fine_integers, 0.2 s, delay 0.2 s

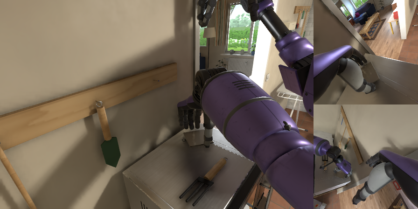R 510 -241 503, 0 0 -100, 100 0 0, 168, tips 26 -19 216, 37 182 218, 7 183 219, -22 184 213, -49 181 180. L 639 -135 30, 0 0 -100, -16 99 0, 119, tips 26 -10 218, 37 -155 219, 7 -155 219, -22 -156 213, -47 -154 192. Camera 792 539 501, 5 -91 -42, -100 -2 -9
50956,-24128,50275,22237,22176,-30,16800,2615,-1851,21619,3688,18234,21832,693,18310,21929,-2194,18380,21282,-4911,18072,18004,63897,-13508,2954,2463,-31275,2,11866,2606,-999,21782,3668,-15459,21947,698,-15512,21925,-2165,-15566,21270,-4692,-15407,19159

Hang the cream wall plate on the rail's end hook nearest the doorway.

50938,-24111,50281,22233,22177,-15,16800,2613,-1849,21619,3689,18233,21832,691,18309,21930,-2195,18378,21282,-4911,18070,18005,63888,-13501,2968,2463,-31276,12,10426,2616,-1701,21760,3665,-14645,21947,688,-14678,21912,-2163,-14749,21270,-4844,-15246,19143
